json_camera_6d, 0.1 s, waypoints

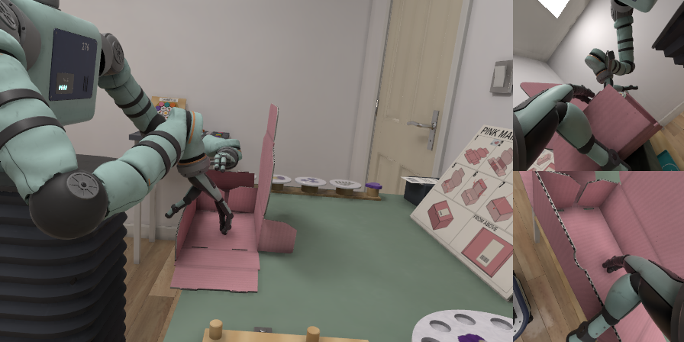R -125 111 803, -36 93 8, 86 30 42, 81, tips 13 -21 97, 18 100 98, 3 101 99. L -95 29 977, -3 82 -58, -7 57 82, 81, tips 13 24 95, 18 -99 98, 3 -96 101. Base. Camera 1117, 8 -97 -21
{"right": {"position": [-0.125, 0.111, 0.803], "rotation": [-0.362, -0.218, 0.906, 0.859, 0.298, 0.415], "gripper": 0.081, "thumb": [0.013, -0.021, 0.097], "index": [0.018, 0.100, 0.098], "middle": [0.003, 0.101, 0.099]}, "left": {"position": [-0.095, 0.029, 0.977], "rotation": [-0.997, -0.066, -0.045, -0.075, 0.573, 0.816], "gripper": 0.081, "thumb": [0.013, 0.024, 0.095], "index": [0.018, -0.099, 0.098], "middle": [0.003, -0.096, 0.101]}, "base": [0.000, 0.000, 0.000]}

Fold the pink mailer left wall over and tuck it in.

{"right": {"position": [-0.128, 0.117, 0.804], "rotation": [-0.367, -0.224, 0.903, 0.846, 0.324, 0.424], "gripper": 0.081, "thumb": [0.013, -0.021, 0.098], "index": [0.018, 0.100, 0.098], "middle": [0.006, 0.100, 0.100]}, "left": {"position": [-0.094, 0.025, 0.974], "rotation": [-0.996, -0.070, -0.046, -0.079, 0.595, 0.800], "gripper": 0.080, "thumb": [0.013, 0.027, 0.093], "index": [0.018, -0.095, 0.101], "middle": [0.003, -0.093, 0.103]}, "base": [0.000, 0.000, 0.000]}
